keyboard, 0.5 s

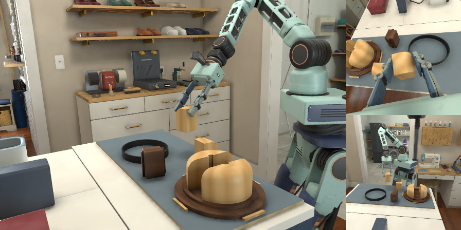R 37 209 965, -53 68 -51, -70 -1 71, 51. Camera 1259, -1 23 97, 100 4 0

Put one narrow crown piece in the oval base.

> d8 r20 s90 q21 x10
